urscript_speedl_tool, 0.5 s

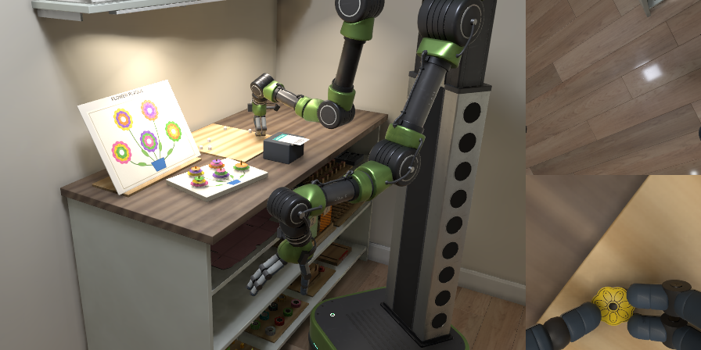R -10 724 2165, 0 100 2, 21 2 -98, 16, tips 0 -17 129, 12 17 130, -12 16 130. L 47 773 1137, -34 94 -1, 86 31 40, 126, tips 0 75 145, 12 -74 147, -12 -74 147. Base. Camera 1538, 0 39 92, 100 -1 0

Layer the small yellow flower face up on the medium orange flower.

speedl(in_tool([-0.026, 0.031, -0.057, 0.01, -0.01, -0.07]), a=5) # right
rq_move(252) # right
set_thumb([0.000, 0.000, 0.000]) # right
set_index([0.000, 0.000, 0.000]) # right
set_middle([0.000, 0.000, 0.000]) # right
speedl(in_tool([0.000, 0.000, 0.000, 0.00, 0.00, 0.00]), a=5) # left
rq_move(0) # left
set_thumb([0.000, 0.000, 0.000]) # left
set_index([0.000, 0.000, 0.000]) # left
set_middle([0.000, 0.000, 0.000]) # left
set_base([0.000, 0.000, 0.000])
